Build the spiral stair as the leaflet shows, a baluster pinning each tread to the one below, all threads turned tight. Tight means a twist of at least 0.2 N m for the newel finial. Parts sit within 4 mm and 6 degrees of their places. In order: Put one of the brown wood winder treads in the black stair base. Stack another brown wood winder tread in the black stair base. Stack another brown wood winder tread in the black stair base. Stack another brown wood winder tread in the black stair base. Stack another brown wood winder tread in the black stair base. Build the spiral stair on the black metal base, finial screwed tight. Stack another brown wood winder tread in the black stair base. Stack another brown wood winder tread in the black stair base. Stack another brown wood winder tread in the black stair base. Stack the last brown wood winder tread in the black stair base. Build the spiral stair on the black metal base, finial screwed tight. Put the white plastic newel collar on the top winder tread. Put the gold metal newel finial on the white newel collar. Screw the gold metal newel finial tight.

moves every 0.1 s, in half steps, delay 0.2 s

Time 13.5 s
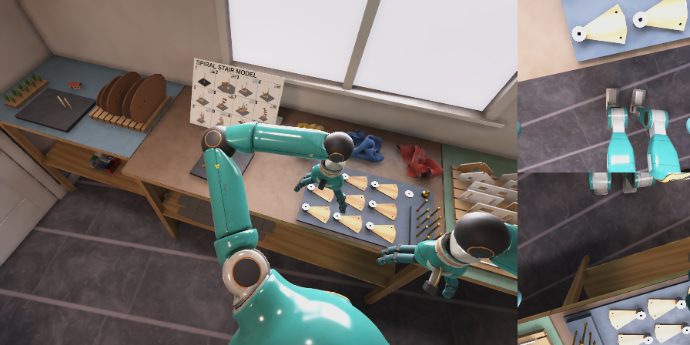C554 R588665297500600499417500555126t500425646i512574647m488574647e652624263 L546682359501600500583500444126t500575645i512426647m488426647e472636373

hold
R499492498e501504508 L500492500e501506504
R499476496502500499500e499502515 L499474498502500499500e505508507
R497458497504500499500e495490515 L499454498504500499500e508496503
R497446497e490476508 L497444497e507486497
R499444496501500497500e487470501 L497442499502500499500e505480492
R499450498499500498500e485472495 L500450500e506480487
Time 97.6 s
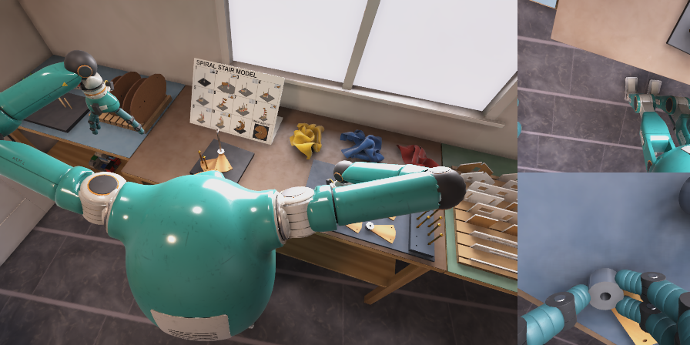C554 R571738370509598483589500545018t500482645i512517646m488517646e600631336 L384663412500600501600500494126t500575645i512426647m488426647e330624363

R500468500
R496458501
R480446510500502500500
R460440524500506500500
R431442542500508500500
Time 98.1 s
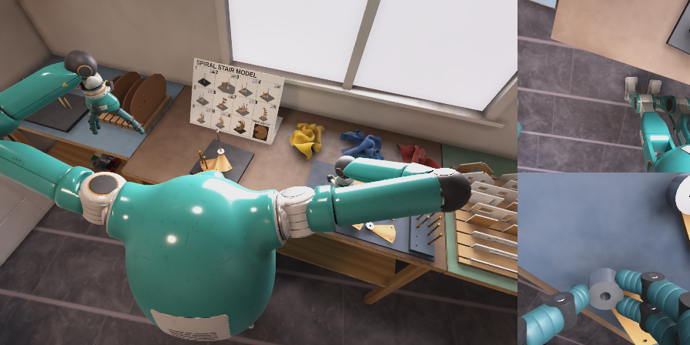C554 R570730371509598483589500545018t500482645i512517646m488517646e599628332 L384663412500600501600500494126t500575645i512426647m488426647e330624363

R408444555501510502500
R398444559500512500500e495522597
R397442561500512500500e483514610
R397442561500512500500
R397444560499512503500
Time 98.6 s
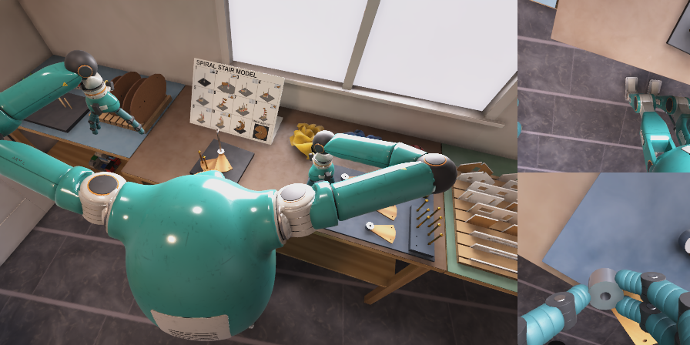C554 R549714384508598483593499537018t500482645i512517646m488517646e599630345 L384663412500600501600500494126t500575645i512426647m488426647e330624363

R397442561501512502500
R397444560500514500500
R398444559498512501500
R397442560499512503500
R398444559501512502500e417478579
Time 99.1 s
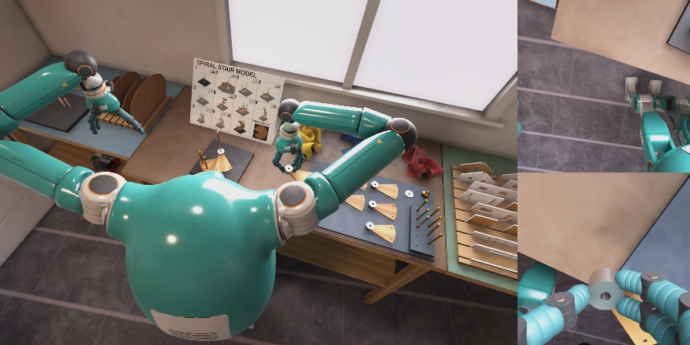C554 R524700399506598482596499527018t500482645i512517646m488517646e587632376 L384663412500600501600500494126t500575645i512426647m488426647e330624363

R398442559500512500500
R398442559500512500500
R399446561501512502500
R395452562503512501500
R394460563502512499500
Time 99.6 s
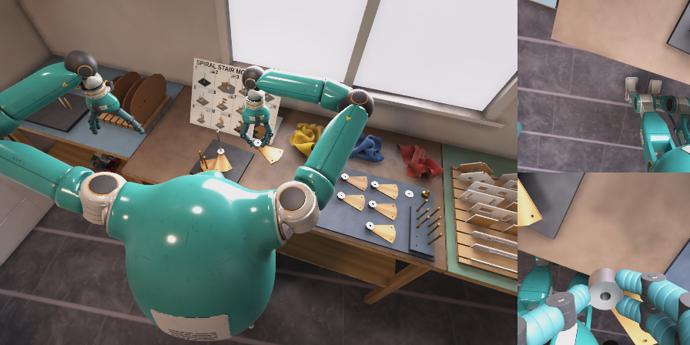C554 R496685415504598481599499516018t500482645i512517646m488517646e563627398 L384663412500600501600500494126t500575645i512426647m488426647e330624363

R392470564500512500500
R394476563501512502500
R411482554503510501500
R432486541503508501500
R464492523
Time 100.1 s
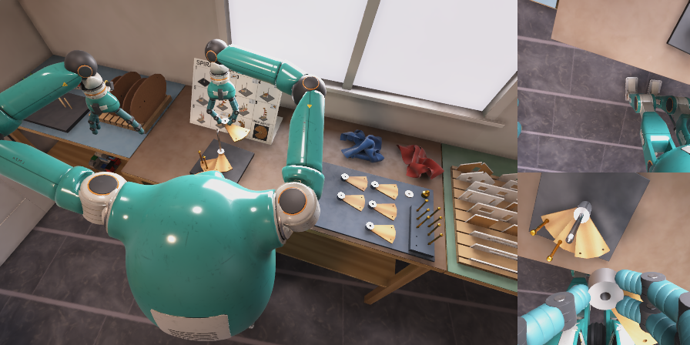C554 R465674434502598481600499504018t500482645i512517646m488517646e532624409 L384663412500600501600500494126t500575645i512426647m488426647e330624364

hold
hold
Rt500516493i500489496
hold
hold
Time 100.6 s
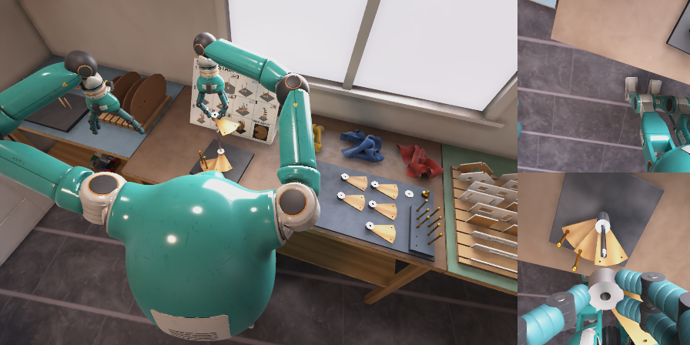C554 R458672438501598481600499501018t500482645i512517646m488517646e521623409 L384663412500600501600500494126t500575645i512426647m488426647e330624363

R500522500
R500544500499502498500e501514504
R500556500
R500554500
R500548500
